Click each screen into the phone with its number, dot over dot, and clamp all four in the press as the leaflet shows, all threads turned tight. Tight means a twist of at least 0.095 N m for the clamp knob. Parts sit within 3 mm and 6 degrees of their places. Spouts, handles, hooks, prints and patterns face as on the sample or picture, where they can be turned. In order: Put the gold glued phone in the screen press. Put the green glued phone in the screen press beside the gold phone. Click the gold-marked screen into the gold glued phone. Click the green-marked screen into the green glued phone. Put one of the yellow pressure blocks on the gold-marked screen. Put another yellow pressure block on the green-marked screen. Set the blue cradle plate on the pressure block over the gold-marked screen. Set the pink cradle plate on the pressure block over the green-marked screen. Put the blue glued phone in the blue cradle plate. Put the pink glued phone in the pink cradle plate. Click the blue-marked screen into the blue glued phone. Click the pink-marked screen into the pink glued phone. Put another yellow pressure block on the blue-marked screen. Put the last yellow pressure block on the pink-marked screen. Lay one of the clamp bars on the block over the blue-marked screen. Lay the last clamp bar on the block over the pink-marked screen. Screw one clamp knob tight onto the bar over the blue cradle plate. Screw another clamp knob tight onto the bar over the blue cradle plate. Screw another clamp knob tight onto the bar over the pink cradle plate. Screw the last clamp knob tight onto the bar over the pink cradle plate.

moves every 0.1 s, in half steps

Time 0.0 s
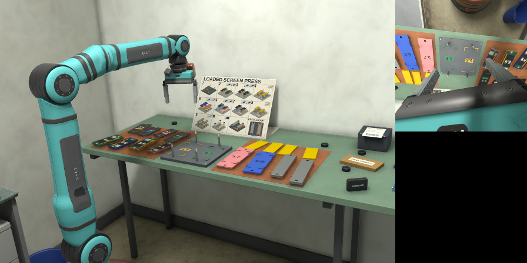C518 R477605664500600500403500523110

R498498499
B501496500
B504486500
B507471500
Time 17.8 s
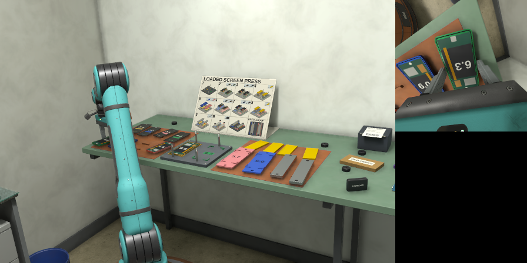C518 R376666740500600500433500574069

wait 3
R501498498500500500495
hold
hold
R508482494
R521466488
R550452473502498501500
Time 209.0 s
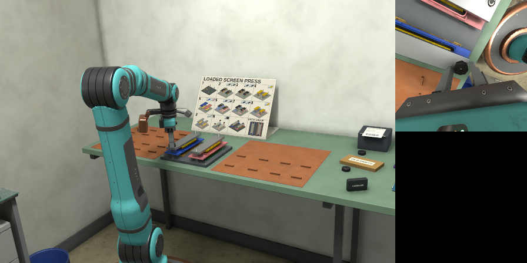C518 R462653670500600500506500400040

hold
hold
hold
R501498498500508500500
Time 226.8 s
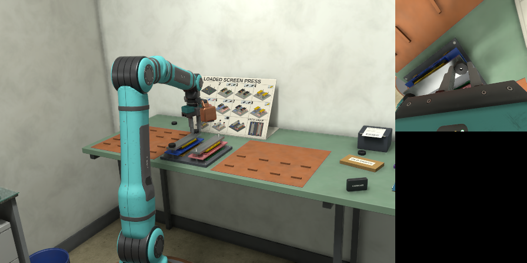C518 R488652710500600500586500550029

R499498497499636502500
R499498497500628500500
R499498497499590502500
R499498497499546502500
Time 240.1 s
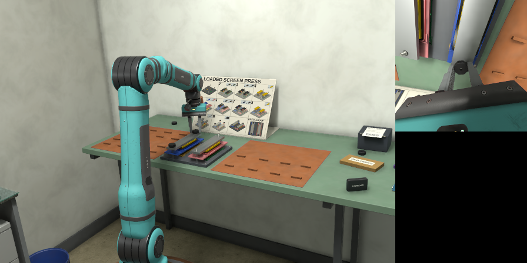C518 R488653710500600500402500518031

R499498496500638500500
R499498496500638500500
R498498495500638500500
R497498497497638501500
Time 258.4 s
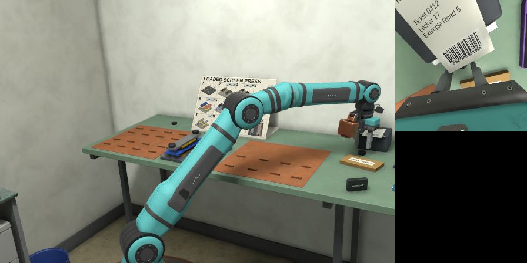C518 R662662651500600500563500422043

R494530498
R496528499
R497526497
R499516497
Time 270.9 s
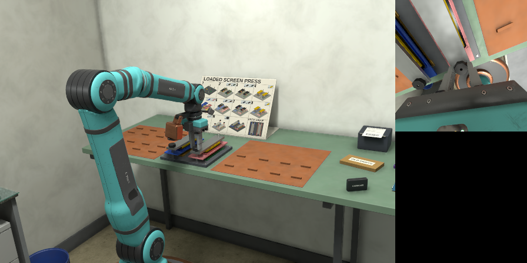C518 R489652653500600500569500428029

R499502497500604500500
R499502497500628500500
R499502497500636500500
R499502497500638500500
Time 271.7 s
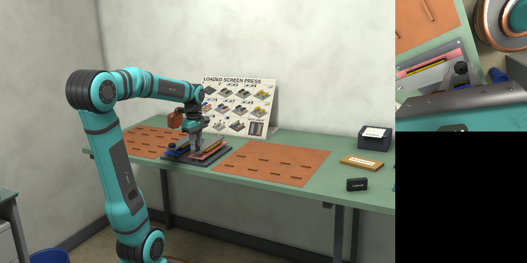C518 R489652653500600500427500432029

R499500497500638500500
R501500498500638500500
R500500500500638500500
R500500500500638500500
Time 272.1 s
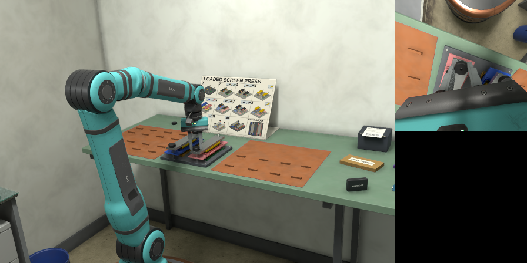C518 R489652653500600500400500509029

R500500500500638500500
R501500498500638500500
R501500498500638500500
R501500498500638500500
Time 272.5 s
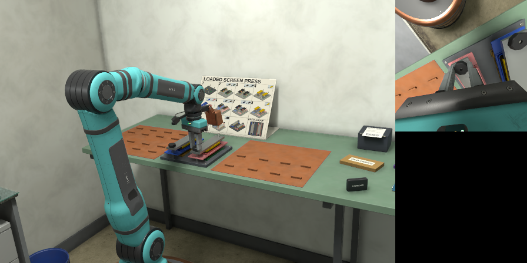C518 R489652653500600500440500580029

R503500499500638500500
R503500499500638500500
R503500499500638500500
R503500499500638500500
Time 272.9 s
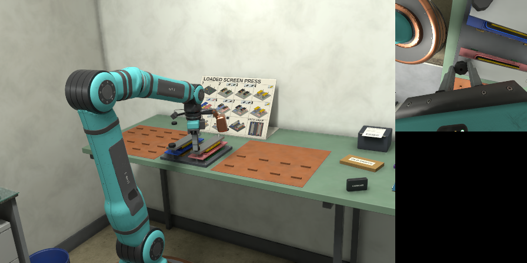C518 R488652653500600500518500598029

R503500497500638500500
R501500496500638500500
R501500496500638500500
R501500496500638500500
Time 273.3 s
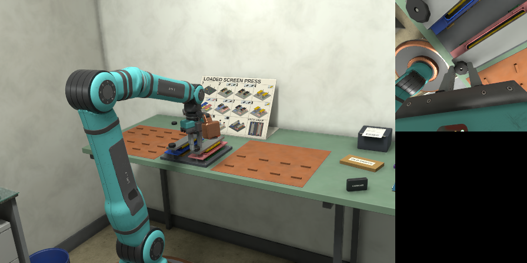C518 R489652653500600500585500552029

R501500496500640500500
R501500496500640500500
R501500496500632500500
R501500496500592500500
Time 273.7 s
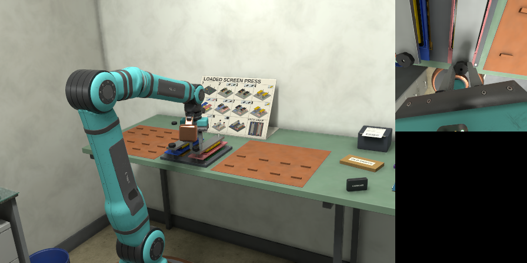C518 R489652653500600500596500473029

hold
hold
hold
hold
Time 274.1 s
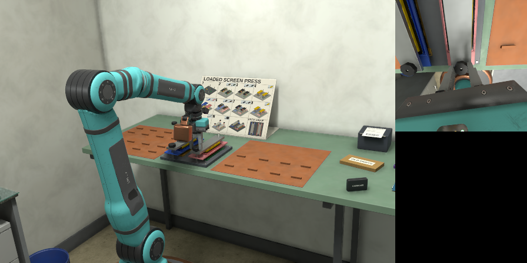C518 R489652653500600501593501463029

R499500496498488499510
R499500496498470499500
R501500498500432500500
R500498500500396500500
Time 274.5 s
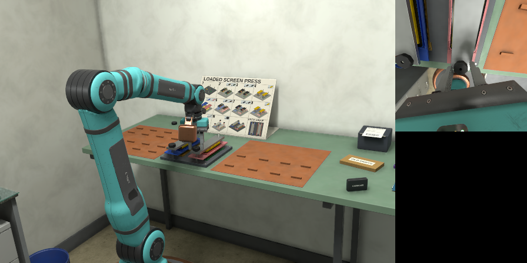C518 R489653653499600500599501487039

R501498498500372500500
R499496497501364498500
R499498497501364498500
R498498499501364498500
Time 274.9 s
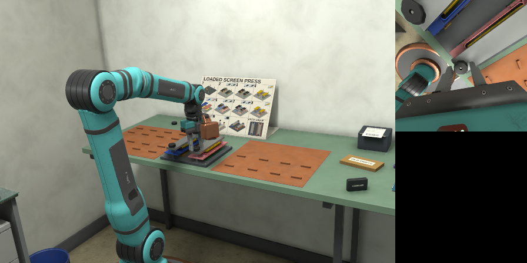C518 R489653653500600500577500564039

R498498499500364500500
R501498498500364500500
R501498498500364500500
R499498497502364501500
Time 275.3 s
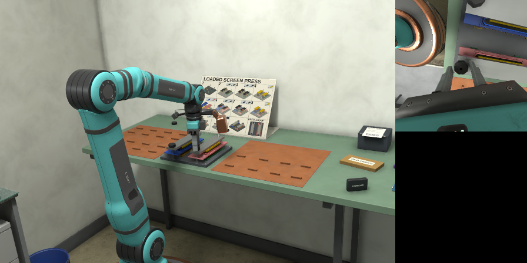C518 R489653653500600500505500600039

R498498499502362501500
R499498497502362501500
R501498498500362500500
R501498498500364500500
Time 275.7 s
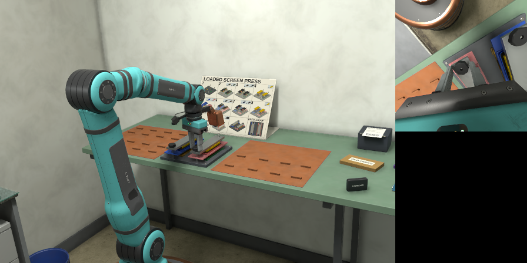C518 R489653653500600500429500570039

R498498499500364500500
R499498497502364501500
R499498497502364501500
R501498498502364501500
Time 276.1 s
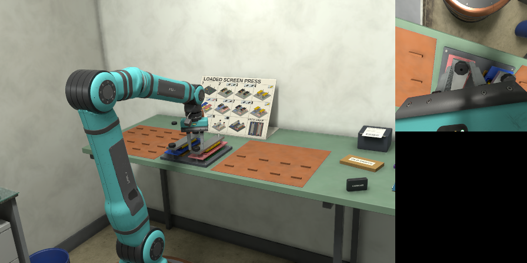C518 R489653653500600500400500494039

R500498500500364500500
R500498500500362500500
R499498497500362500500
R499498497500364500500
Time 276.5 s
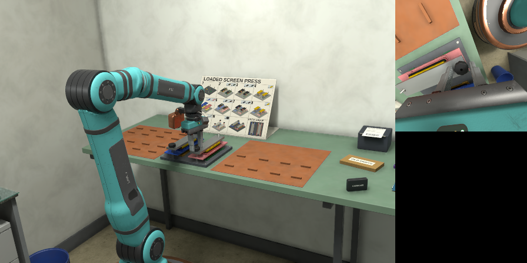C518 R489653653500600500438500422039

R499498497500364500500
R500498500500364500500
R501498498500364500500
R501498498498364499500
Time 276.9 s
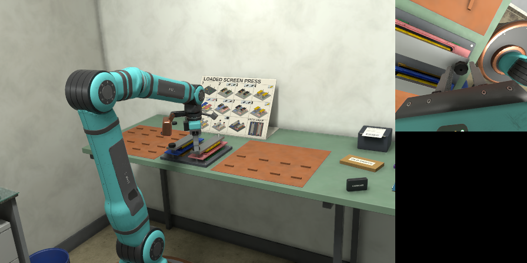C518 R489653653500600501516501401039

R499498497498364499500
R498498499498370499500
R498498499500408500500
hold
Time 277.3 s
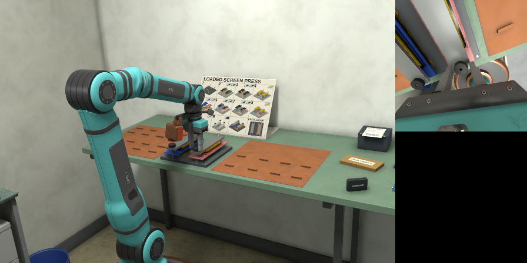C518 R489653653500600500575500434039

hold
R501498498500500500486
hold
hold
R501498498500500500500
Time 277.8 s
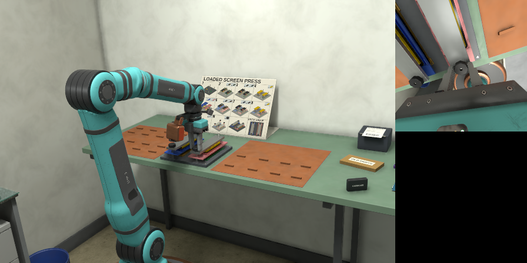C518 R489653653500600500577500436031

R501498498500508500493
R501498498500546500500
R501498498500590500504
R501498498500624500500
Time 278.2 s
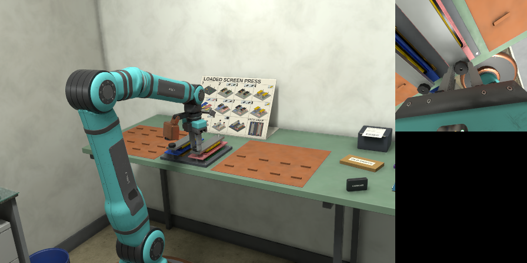C518 R489653653500600500552500415031

R501498498500636500500
R501498498500638500500
R501498498500638500500
R501498498500638500500
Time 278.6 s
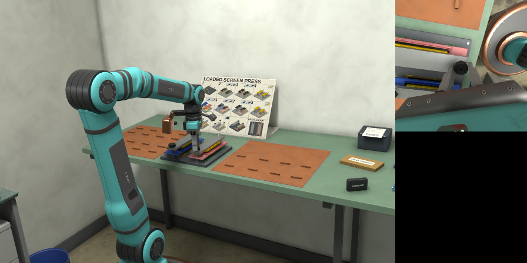C518 R489653653500600500472500404031

R501498498500638500500
R501498498500638500500
R501498498500638500500
R501498498500638500500
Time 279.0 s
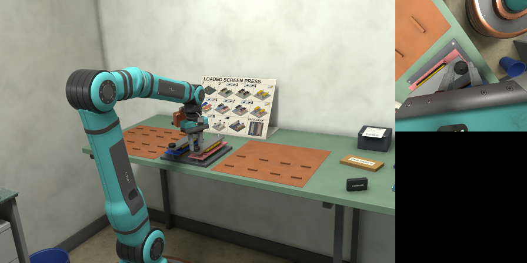C518 R489653653500600500410500456031

R501498498500638500500
R501498498500638500500
R501498498500636500500
R501498498500636500500
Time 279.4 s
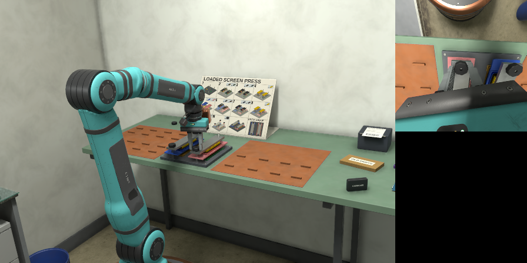C518 R489653653500600500407500538031

R501498498500636500500
R501498498500638500500
R501498498500638500500
R501498498500638500500
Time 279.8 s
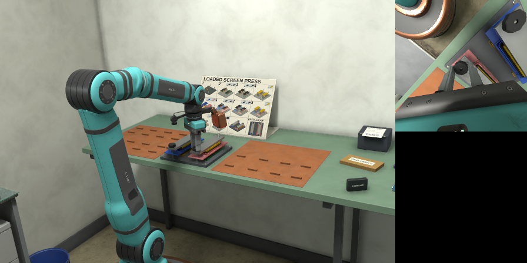C518 R489653653500600500466500594031

R501498498500636500500
R501498498500636500500
R501498498500636500500
R501498498500636500500
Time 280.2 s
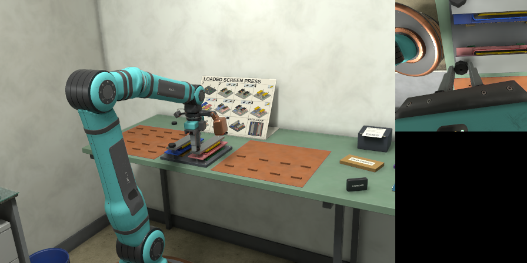C518 R489653653500600500546500589031

R501498498498636499500
R501498498498638499500
R501498498500638500500
R501498498500638500500
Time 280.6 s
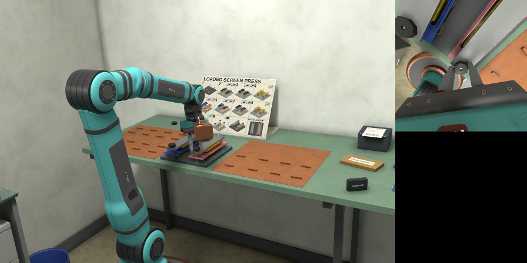C518 R489653653500600500597500525031

R501498498500632500500
R501498498500604500500
R501498498500572500500
R501498498500538500500
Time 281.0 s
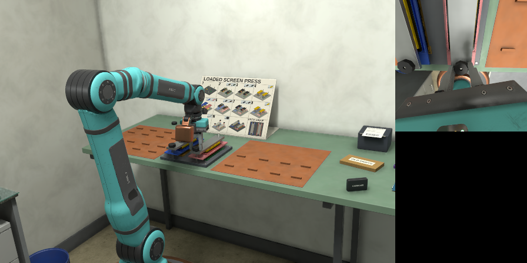C518 R489653653500600500594500466031

hold
hold
hold
R501498498500486500510
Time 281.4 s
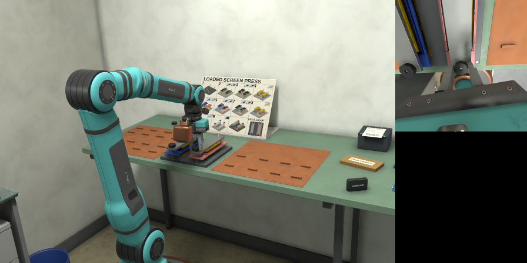C518 R489653653500600500593500462031

R501498498500468500508
R501498498500430500500
R499498497500396500500
R499498497500372500500
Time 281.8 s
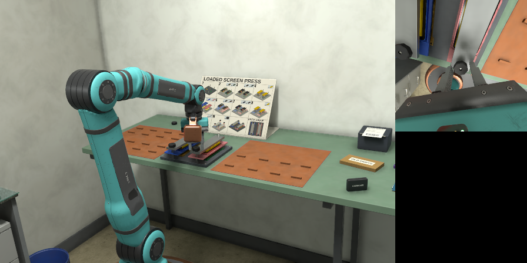C518 R489653653499600500600501506039

R499498497501366498500
R501498498501364498500
R499498497501364498500
R498498499500362500500
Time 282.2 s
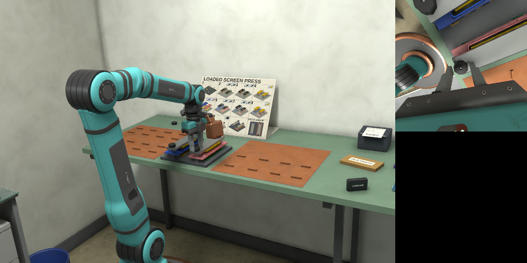C518 R489653653500600500563500578039

R498498499500362500500
R500496500500362500500
R501496498500364500500
R499498497502364501500
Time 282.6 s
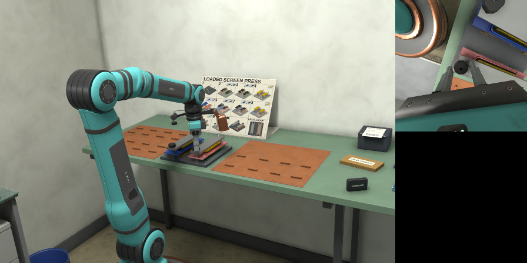C518 R489653653500600499484501599039

R499498497502364501500
R499498497502364501500
R501498498501364498500
R501498498500364500500
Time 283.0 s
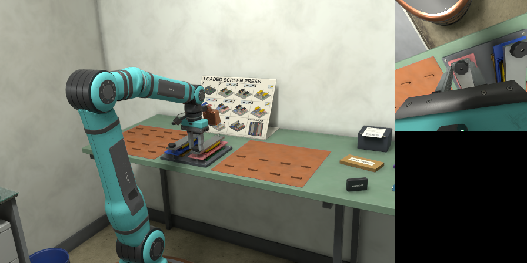C518 R489653653500600500416500554039

R499498497500362500500
R499498497500362500500
R498498499502364501500
R500498500501364503500
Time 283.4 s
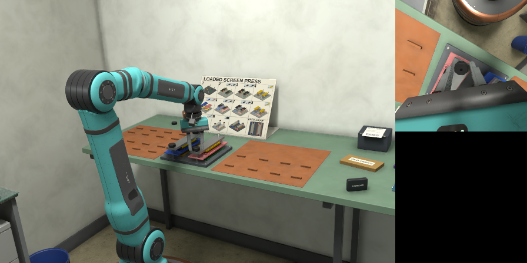C518 R489653653500600500404501474039

R501498498499364502500
R501498498500364500500
R499498497500364500500
R498498499500364500500
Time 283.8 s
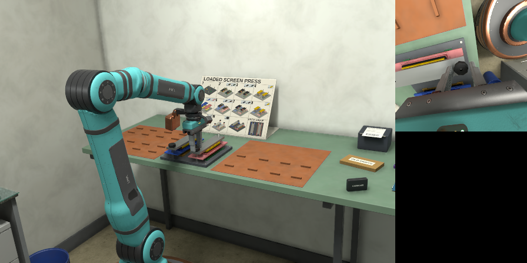C518 R489653653500600500455500411039

R498498499500362500500
R500498500500362500500
R501498498500362500500
R501498498498364499500
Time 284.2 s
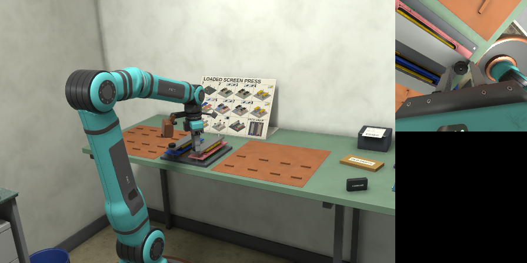C518 R489653653500600501536501407039

R499498497498372499500
R499498497498410499500
R499498497500454500500
hold
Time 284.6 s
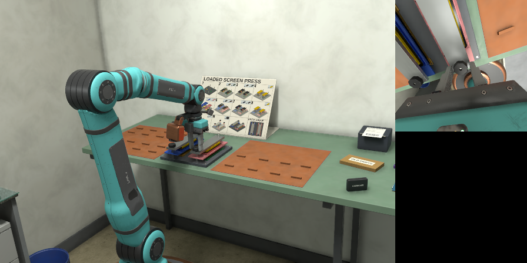C518 R489653653500600500577500436039

R500498500500498500486
hold
hold
R501498498
R501498498500510500500
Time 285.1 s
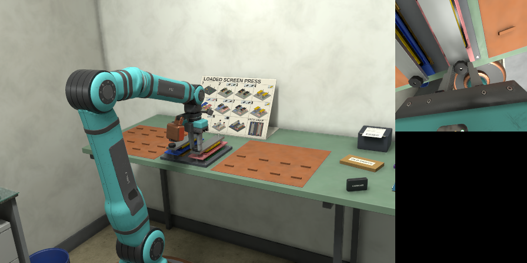C518 R489653653500600500577500436031

R501498498500548500493
R501498498500592500504
R501498498500624500500
R501498498500634500500
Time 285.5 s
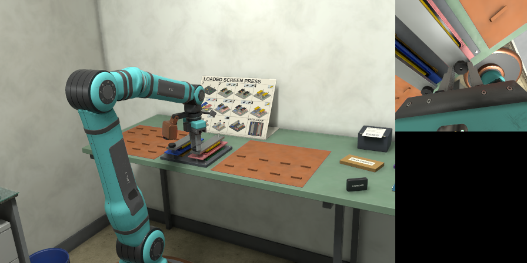C518 R489653653500600500543500410031

R501498498500638500500
R501498498500638500500
R501498498500638500500
R501498496500638500500
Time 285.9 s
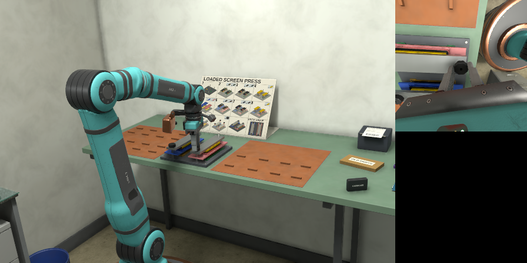C518 R489653653500600500462500407031

R501498496500638500500
R501498496500638500500
R501498496498638499500
R501498496498638499500
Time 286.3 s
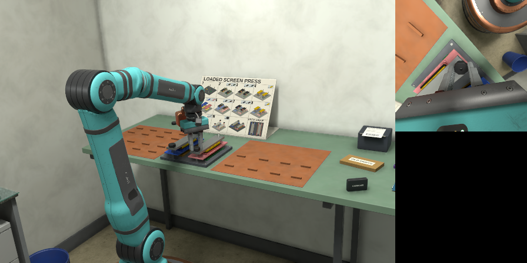C518 R489653653500600500406500466031

R501498496498638499500
R501498496500638500500
R501498496500638500500
R501498496498638499500
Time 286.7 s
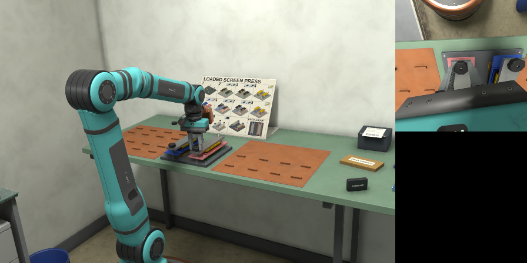C518 R489653653500600501412499547031

R501498496498638499500
R501498498498638499500
R501498498500638500500
R501498498500638500500
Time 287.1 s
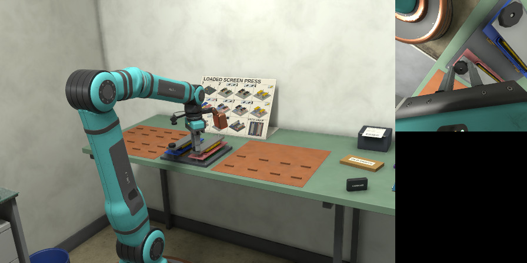C518 R489653653500600500475500597031

R501498498500638500500
R501498498498638499500
R501498498498636499500
R501498498500636500500
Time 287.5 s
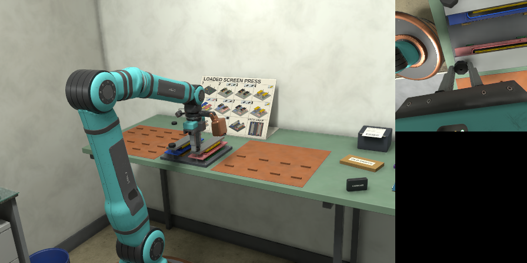C518 R489653653500600500556500583031

R501498498500636500500
R501498498500638500500
R501498498500638500500
R501498498500632500500
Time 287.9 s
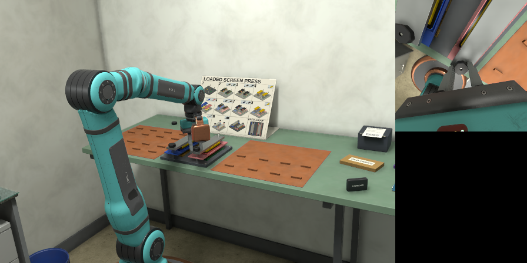C518 R489653653500600500599500515031

R501498498500606500500
R501498498500572500500
R501498498500538500500
hold
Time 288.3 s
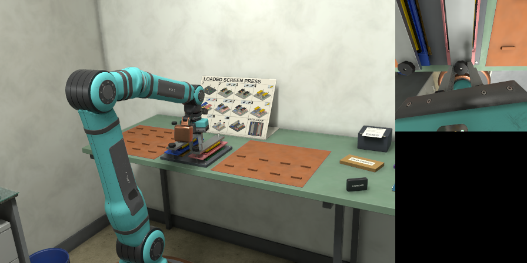C518 R489653653500600500593500464031

hold
hold
R501498498500486500510
R501498498500468500509
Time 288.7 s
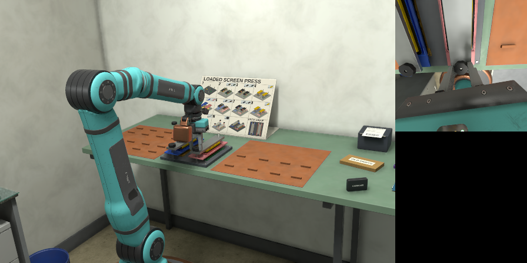C518 R489653653500600500593500464037

R501498498500430500500
R499498497500396500500
R499498497500374500500
R499498497500366500500
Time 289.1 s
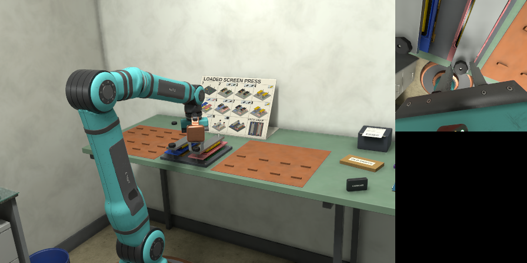C518 R489653653500600500599500517040

R500498500500364500500
R500498500500362500500
R500498500500362500500
R499498497500364500500
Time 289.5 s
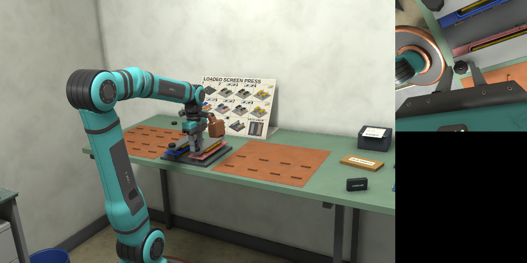C518 R489653653500600500554501584040

R499498497502364501500
R499498497502364501500
R499498497503362499500
R499498497501362498500
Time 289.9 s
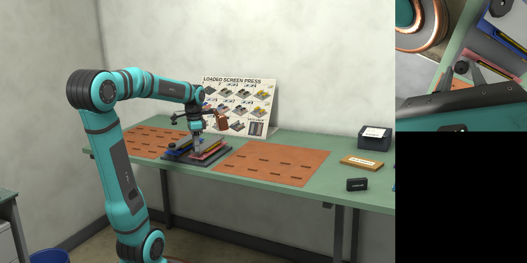C518 R489653653500600500473500596040

R499498497500364500500
R500498500500364500500
R500498500502364501500
R501498498502364501500
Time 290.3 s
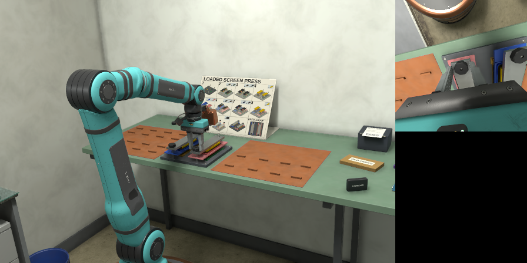C518 R489653653500600500411500545040

R499498497500364500500
R499498497500364500500
R499498497500362500500
R501498498499362502500
